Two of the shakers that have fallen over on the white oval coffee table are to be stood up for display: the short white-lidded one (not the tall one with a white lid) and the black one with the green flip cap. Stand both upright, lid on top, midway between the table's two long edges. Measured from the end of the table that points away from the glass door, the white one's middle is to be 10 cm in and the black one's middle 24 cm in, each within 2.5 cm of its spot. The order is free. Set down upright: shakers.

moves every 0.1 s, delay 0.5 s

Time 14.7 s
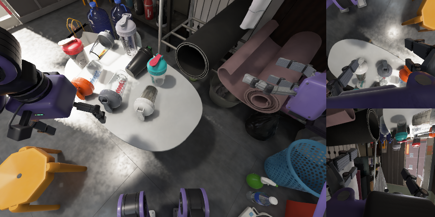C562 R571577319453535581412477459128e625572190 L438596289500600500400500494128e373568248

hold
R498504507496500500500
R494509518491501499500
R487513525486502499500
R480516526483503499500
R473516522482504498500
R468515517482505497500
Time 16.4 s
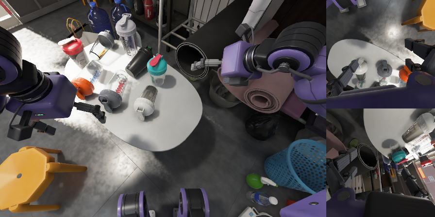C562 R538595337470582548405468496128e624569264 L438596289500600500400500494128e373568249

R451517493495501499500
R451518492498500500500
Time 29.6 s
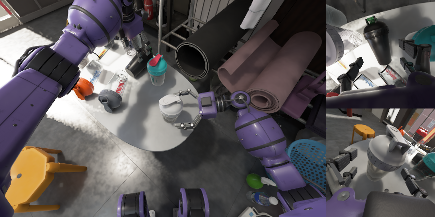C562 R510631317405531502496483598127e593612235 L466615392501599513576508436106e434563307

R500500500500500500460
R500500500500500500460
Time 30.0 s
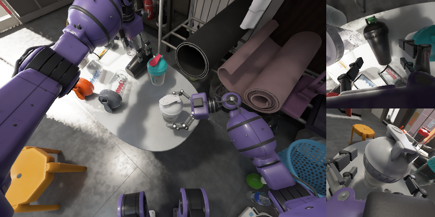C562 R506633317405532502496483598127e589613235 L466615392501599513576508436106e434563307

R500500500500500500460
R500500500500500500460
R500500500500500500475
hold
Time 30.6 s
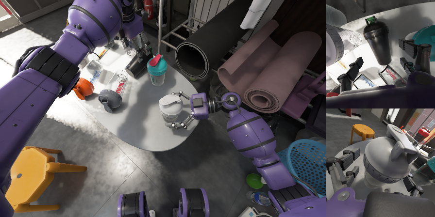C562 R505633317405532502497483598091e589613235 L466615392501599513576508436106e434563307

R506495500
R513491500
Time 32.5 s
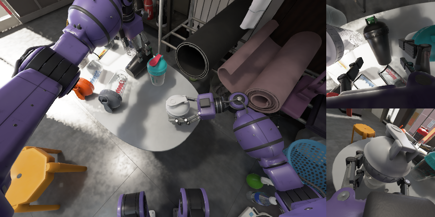C562 R512633316405531502497483598087e593612234 L466615392501599513576508436106e434563307

hold
hold
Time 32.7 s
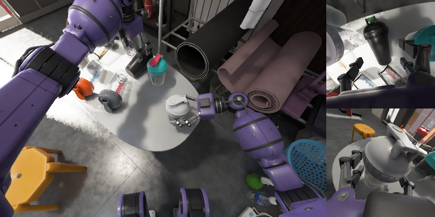C562 R512633316405531502497483598112e593612234 L466615392501599513576508436106e434563307

R501500500
R511498499
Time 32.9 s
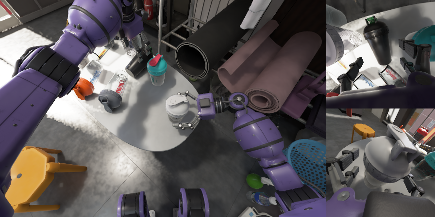C562 R512633316405531502497483598120e593612234 L466615392501599513576508436106e434563307

R523496499
R533493499
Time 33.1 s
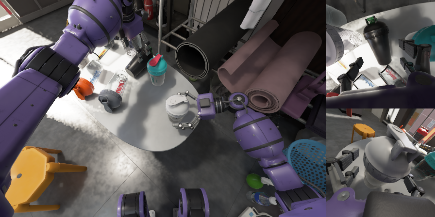C562 R512633316405531502497483598127e593612234 L466615392501599513576508436106e434563307

R538490499e516490495
R542485498e517489494
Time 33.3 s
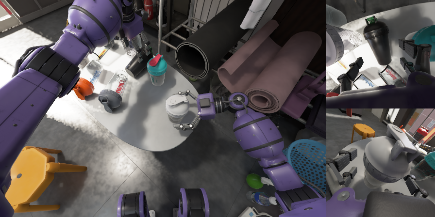C562 R512633316405531502497483598127e593612234 L466615392501599513576508436106e434563307

R543481498
R540476496
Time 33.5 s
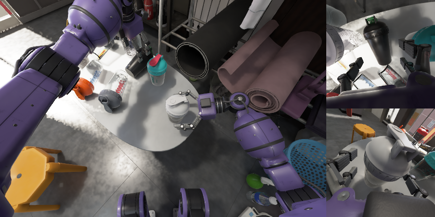C562 R516632316405532502497483599127e595610233 L466615392501599513576508436106e434563307

R536471496
R531470495
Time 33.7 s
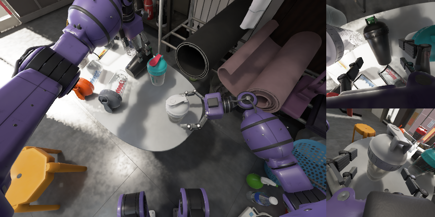C562 R526630316405532502497483598127e599608232 L466615392501599513576508436106e434563307

R526471495e514488496
R520474496
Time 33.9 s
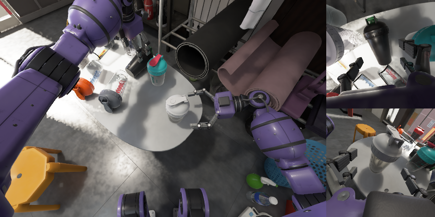C562 R533627315405532502497483598127e604605230 L466615392501599513576508436106e434563307

R515478497
R508487498
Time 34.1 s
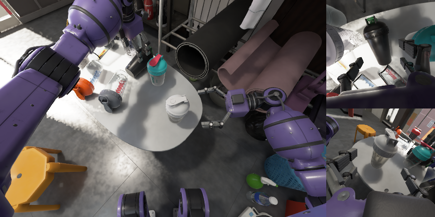C562 R544619314405532502497483598127e609601229 L466615392501599513576508436106e434563307

hold
R500500500
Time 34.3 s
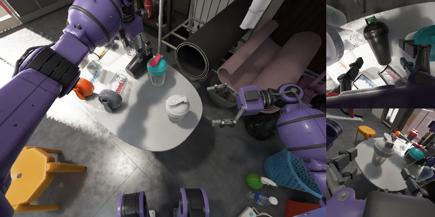C562 R550613313405532502497483598127e612598228 L466615392501599513576508436106e434563307

hold
L500502500
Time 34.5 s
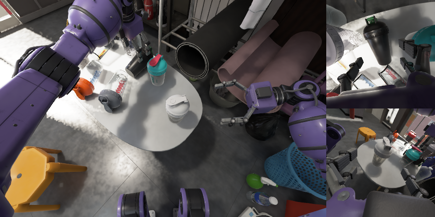C562 R553608313405532502497483598127e615596227 L466615392501599512576508436106e434563307

L500515503
L500530505
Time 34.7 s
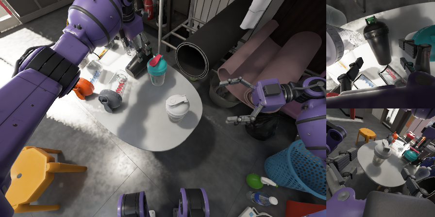C562 R554606312405532502497483598127e615595227 L466615392501599513576508436106e434563307

L500538505500499500500
L500538505
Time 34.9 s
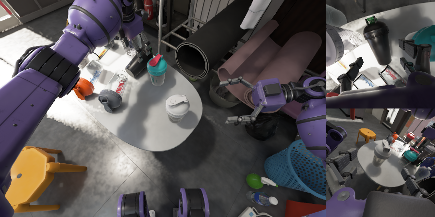C562 R554606312405532502496483598127e615595227 L466615392501599512576508436106e434563307

L500535505
L500530504
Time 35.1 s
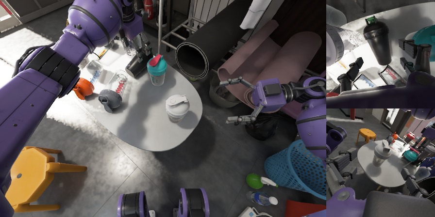C562 R554606312405531502496483598127e615596227 L466616392501599513576508436106e435564307

L500523503
L500516503
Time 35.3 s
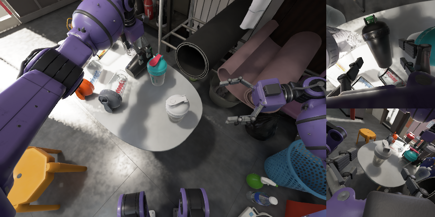C562 R554606312405531502496483598127e615595227 L466624393501599512576507436106e438566306

L500508502
hold
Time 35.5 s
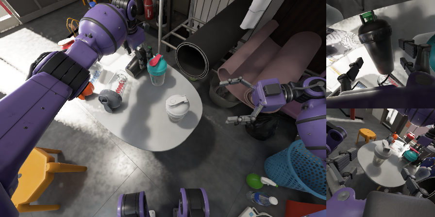C562 R554606312405531502496483598127e615595227 L467634395501599512577507436106e442567307

hold
L500500500500500500460
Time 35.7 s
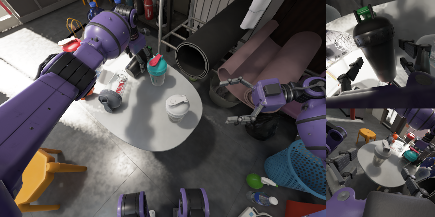C562 R554606312405531502496483598127e615595227 L467639395501599512577507436106e445567307

L500500500500500500460
L501500500500500500460
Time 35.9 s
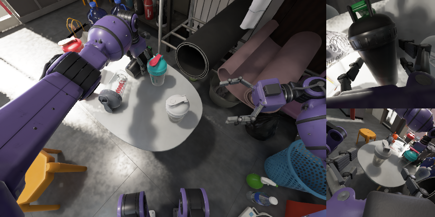C562 R554606312405531502496483598127e615595227 L467642396501599512577507436106e447567307

hold
L500500500500500500460
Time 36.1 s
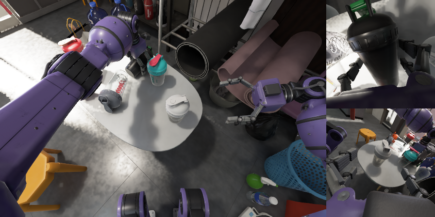C562 R554606312405531502496483598127e615595227 L466642396501599512577507436106e447567307

L500500500500500500471
L500500500
hold
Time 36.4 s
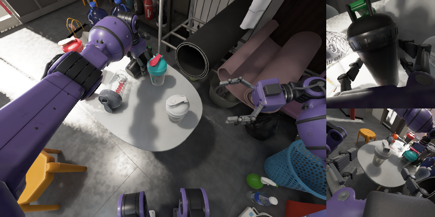C562 R554606312405531502496483598127e615595227 L467642396501599512577507436106e447567307

hold
hold
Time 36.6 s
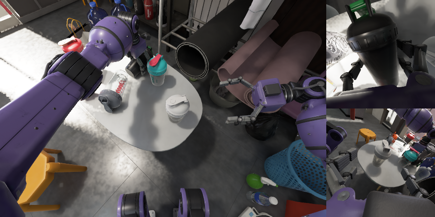C562 R554606312405531502496483598127e615595227 L467642396501599512577507436078e447567307

hold
hold
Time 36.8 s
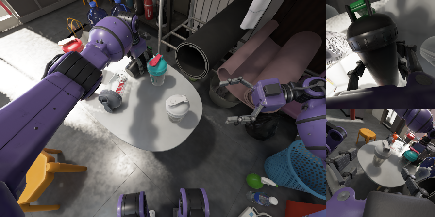C562 R554606312405531502496483598127e615595227 L467642396501599512577507436078e447567307

L501488499
L501475497501500500500
L501464497504500497500e468504493
L502458496507500494500e461505490
L502457496510501491500
L502459495513501489500
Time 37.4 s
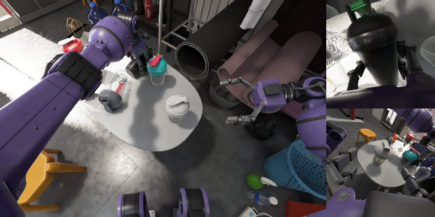C562 R554606312405531502496483598127e615595227 L467641396501599512577507436078e446567307

L502460493514501489500
L502461490514501489500e475523476
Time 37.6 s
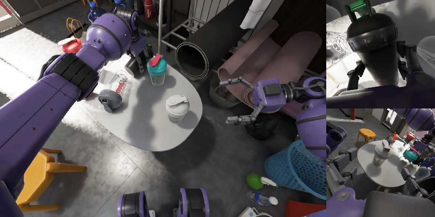C562 R554606312405531502496483598127e615595227 L467634395501599514577509436078e439568305

L499468482514501488500e482535468
L496478473515501488500e486543458
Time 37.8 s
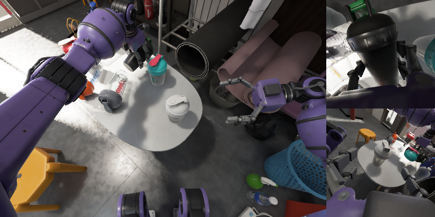C562 R554607312405531502496483598127e615596227 L468622394508597524577509437078e430570302

L493488467515501488500e492548450
L493496463515501489500e500551444
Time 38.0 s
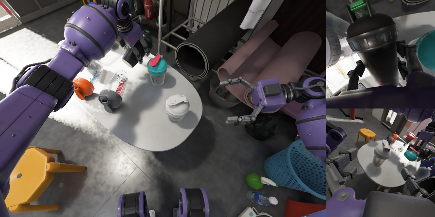C562 R554607312405531502496483598127e615596227 L468613392516593534577510437078e422574297

L494501462514501489500e510551440
L497502462514501488500e520547437
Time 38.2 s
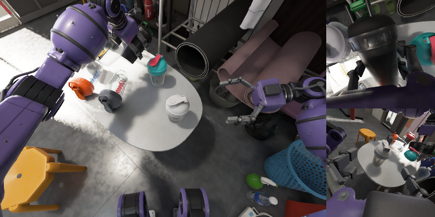C562 R554606312405531502496483598127e615596227 L468607390522588542578510438078e417581291

L503502462515501488500e525541436
L509503463515500489500e522532436
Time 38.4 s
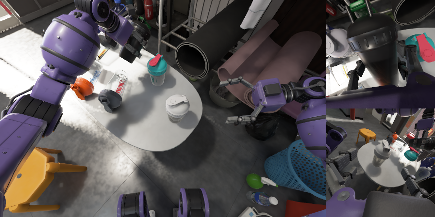C562 R554606312405531502496483598127e615596227 L467603383531580551578510438078e415592280

L516503465515500489500
L522502467515501488500
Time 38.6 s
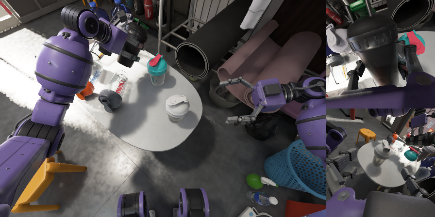C562 R554606312405531502496483599127e615595227 L466602375538571559578510439078e417603266

L525503469514501488500
L527506471514501488500
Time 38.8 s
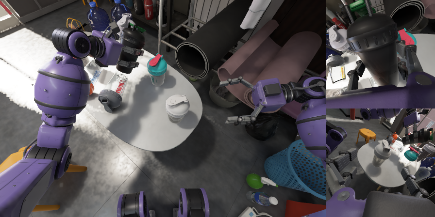C562 R554606312405531502496483598127e615596227 L466602364546557568579509439078e422612252

L527513476515502488500
L525521481514501488500
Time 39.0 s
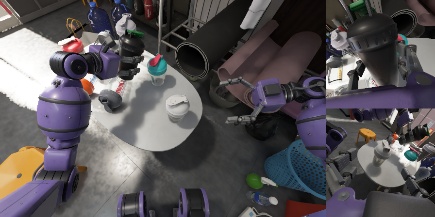C562 R554607312405531502496483598127e615595227 L468603358549549572579510440078e426617239

L519530489511501490500
L514536497508501493500e487497492
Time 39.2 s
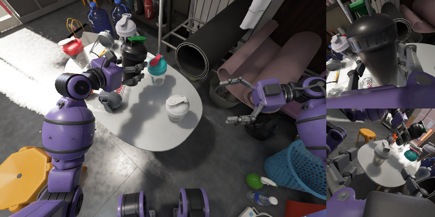C562 R554607312405531502496483598127e615596227 L473603351553535577580509440078e432620226

L509536501504500496500e499500500
L507531503e511502501
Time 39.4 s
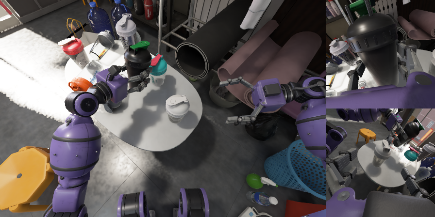C562 R554607312405531502496483598127e615596227 L479605345557522579580509441078e435621215

L506523502
L505517502
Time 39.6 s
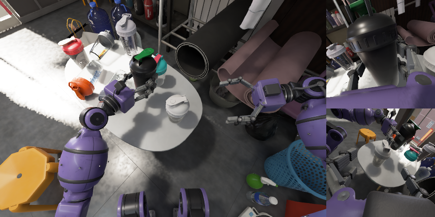C562 R554607312405531502496483598127e615596227 L485612341559506581580507441078e433621209

L503510501
L501504500
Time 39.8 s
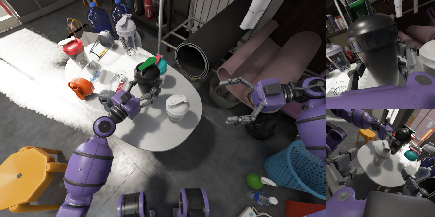C562 R554607312405531502496483598127e615595227 L488620341559500581581507441078e433620209

hold
hold
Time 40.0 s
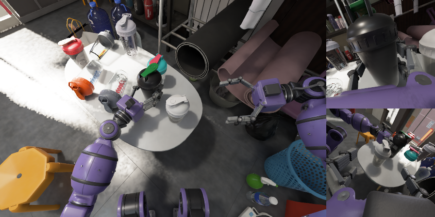C562 R554607312405531502496483598127e615596227 L489626342559500581581507442078e436621209

hold
L500501500
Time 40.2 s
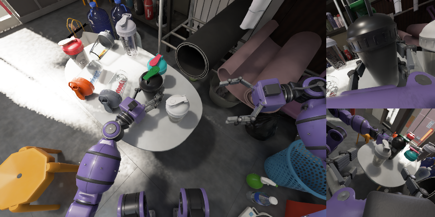C562 R554607312405531502496483598127e615596227 L490628342559501581581507441078e438621209

L500503500
L500503500
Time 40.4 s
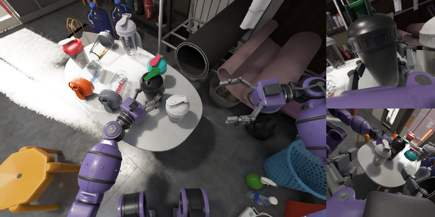C562 R554607312405531502496483598127e615596227 L490629342559501581581507441078e438621209

L500503500
L500504500
L500504500
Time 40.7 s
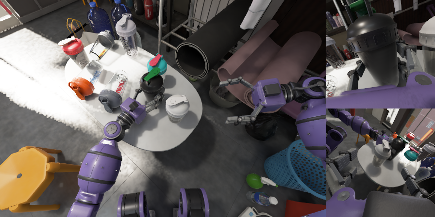C562 R554607312405531502496483598127e615596227 L490629342559501581581507441078e438621209

L500500500
hold
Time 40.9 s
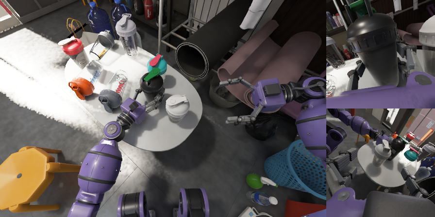C562 R554607312405531502496483598127e615596227 L490629342559501581581507441078e439622209

hold
hold
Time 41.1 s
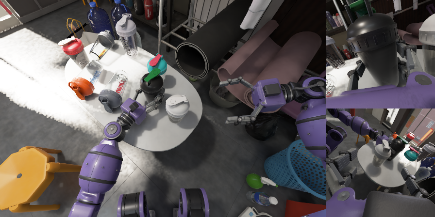C562 R554607312405531502496483598127e615596227 L490630342559501581581507441078e439622209

hold
hold
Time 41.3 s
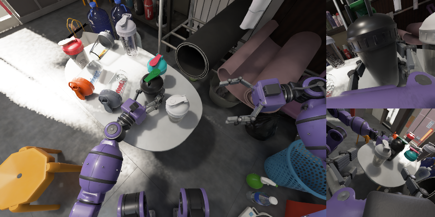C562 R554607312405531502496483598127e615596227 L490630342559501581581507441078e439622209

L500500500500500500536
hold
hold
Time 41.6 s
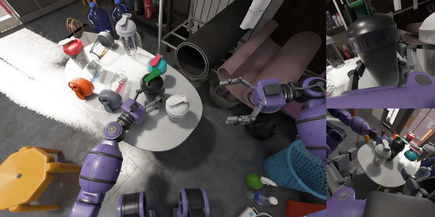C562 R554607312405531502496483598127e615596227 L490630342559501581581507441078e439622209

hold
hold
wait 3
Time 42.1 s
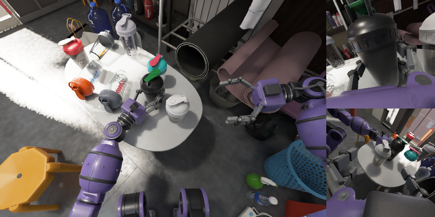C562 R554607312405531502496483598127e615596227 L490630342559501581581507441078e439622209

L499500499
L494498492
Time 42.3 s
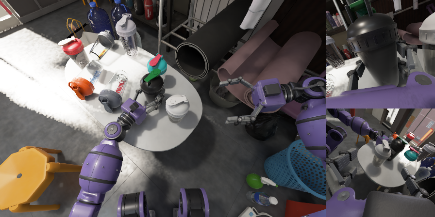C562 R554607312405531502496483598127e615596227 L490630342559501581581507441092e439622209

L488496484
L482494476
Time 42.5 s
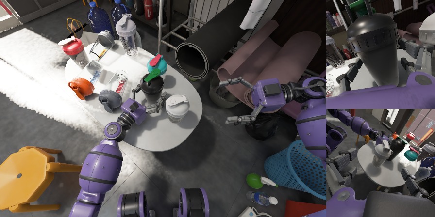C562 R554607312405531502496483598127e615596227 L490630342559501581581507441114e439622209

L479492471
L477488468
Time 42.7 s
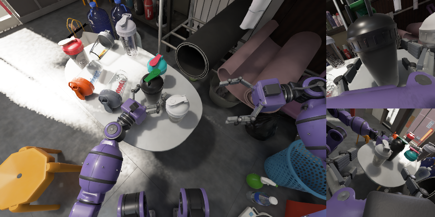C562 R554607312405531502496483598127e615596227 L490630342559501581581507441114e439622209

L477483469
L481478474
